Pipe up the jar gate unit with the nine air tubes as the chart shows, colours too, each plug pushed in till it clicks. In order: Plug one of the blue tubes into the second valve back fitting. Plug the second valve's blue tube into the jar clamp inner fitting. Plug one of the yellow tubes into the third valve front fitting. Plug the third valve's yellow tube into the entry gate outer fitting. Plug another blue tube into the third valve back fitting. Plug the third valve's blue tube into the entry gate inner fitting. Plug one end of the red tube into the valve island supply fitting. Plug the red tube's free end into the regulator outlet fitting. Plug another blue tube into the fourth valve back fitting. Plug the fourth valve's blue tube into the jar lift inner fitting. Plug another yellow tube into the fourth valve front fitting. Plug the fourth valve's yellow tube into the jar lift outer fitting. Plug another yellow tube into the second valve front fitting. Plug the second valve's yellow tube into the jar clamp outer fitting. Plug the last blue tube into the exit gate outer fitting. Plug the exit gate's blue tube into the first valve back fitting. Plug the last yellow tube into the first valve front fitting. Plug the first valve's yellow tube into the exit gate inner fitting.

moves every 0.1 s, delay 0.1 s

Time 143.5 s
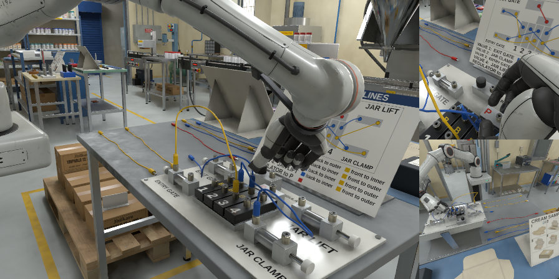C517 R529561426455584532560501580014t524541655i525590657m509562606r486557593l469555584e451466402

R485463526494507496500
R479474537495506497500
R476487544495506497500
R475495546495507497500
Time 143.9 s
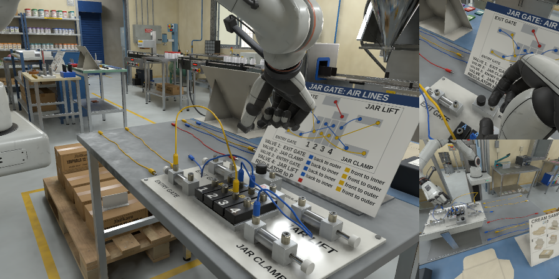C517 R523545436465589529569503573011t525543655i525590656m509562606r486557593l469555584e437442410

R474500547495508497500
R474501547494508496500
R474502548494508495500
R474502548494508495500
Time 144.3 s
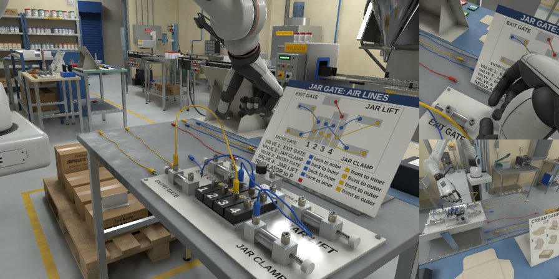C517 R514545457472593525577506564011t525543655i525590656m509562606r486557593l469555584e423428421

R474502548495508494500
R474501548495507493500
R474502548495506492500
R474504548496506492500
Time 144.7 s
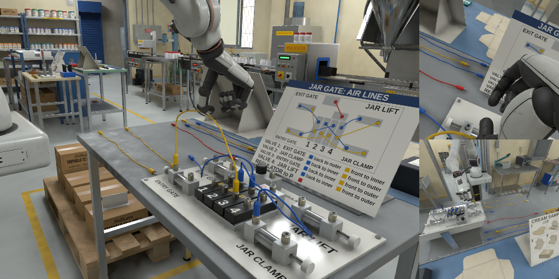C517 R503547478483597519584505553011t525543655i525590656m509562606r486557593l469555584e409421431

R475509546496505493500
R476515545496504494500
R478522542495504495500
R480529539495504496500
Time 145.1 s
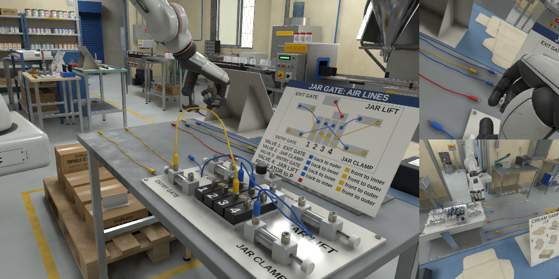C517 R494551498494599513589499546011t525543655i525590656m509562606r486557593l469555584e401419438

R483535535494504497500
R487539530494503497500
R489542526494503497500
R490543523494503497500
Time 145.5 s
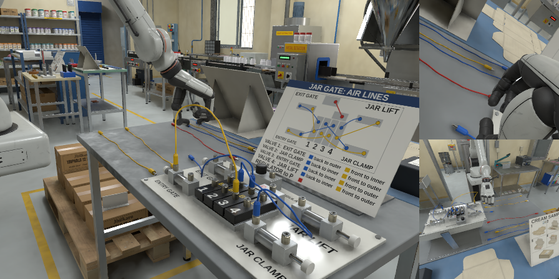C517 R487567513500600503591499541011t525543655i525590656m509562606r486557593l469555584e407424451

R492537519495501498500
R494529514497500499500
R497515507
R499504502
